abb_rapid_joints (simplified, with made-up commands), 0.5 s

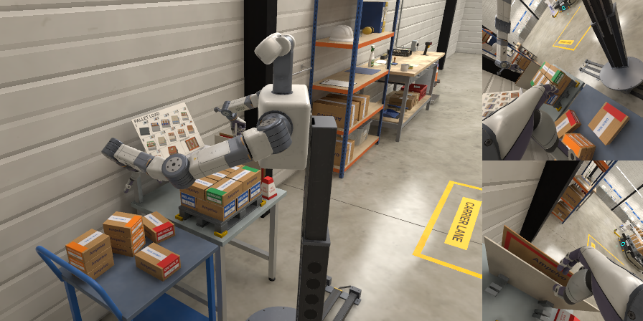R joints 29 75 -49 48 54 -69 100, 326 -830 339, 0 0 -100, -48 -88 0, 26, tips 15 26 124, 24 67 125, 7 68 125, -10 40 66, -21 39 60. L joints 67 11 -57 48 -89 98 74, 607 58 430, 10 -8 -99, 72 70 2, 96, tips 15 28 114, 21 -121 114, 4 -122 115, -13 -122 112, -28 -118 91. Torso joints 937. Base. Camera 39 1450 1202, 10 -91 -41, -99 -11 -1
T_ROB_R: MoveAbsJ [28.8,75.5,-48.9,47.6,53.5,-69.3,100.3], v10, fine, tool0;
T_ROB_R: g_MoveTo 26.2;
T_ROB_R: Set_thumb [15.1,26.3,124.3];
T_ROB_R: Set_index [23.7,67.3,125.4];
T_ROB_R: Set_middle [6.7,67.8,125.2];
T_ROB_R: Set_ring [-9.7,40.1,66.0];
T_ROB_R: Set_little [-21.4,38.7,59.6];
T_ROB_L: MoveAbsJ [67.2,11.3,-57.2,47.9,-88.5,97.6,74.3], v10, fine, tool0;
T_ROB_L: g_MoveTo 96.0;
T_ROB_L: Set_thumb [15.1,28.1,114.1];
T_ROB_L: Set_index [21.0,-121.1,114.3];
T_ROB_L: Set_middle [3.7,-122.1,115.1];
T_ROB_L: Set_ring [-12.9,-122.4,111.6];
T_ROB_L: Set_little [-28.5,-118.3,91.1];
Set_torso [937.0];
Set_base [0.0,0.0,0.0];

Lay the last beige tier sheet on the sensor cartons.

T_ROB_R: MoveAbsJ [31.5,69.0,-53.6,37.9,53.1,-63.7,99.2], v100, fine, tool0;
T_ROB_R: Set_thumb [15.2,26.7,124.3];
T_ROB_R: Set_index [23.7,67.7,125.4];
T_ROB_R: Set_ring [-9.7,40.1,66.1];
T_ROB_R: Set_little [-21.2,38.7,59.7];
T_ROB_L: MoveAbsJ [67.1,11.3,-57.2,48.1,-88.5,97.6,74.4], v10, fine, tool0;
T_ROB_L: Set_thumb [14.7,27.3,114.4];
T_ROB_L: Set_index [20.9,-120.8,114.1];
T_ROB_L: Set_middle [3.8,-122.5,115.4];
T_ROB_L: Set_ring [-12.9,-122.0,112.1];
T_ROB_L: Set_little [-28.2,-118.6,91.1];
Set_base [0.0,0.1,0.0];
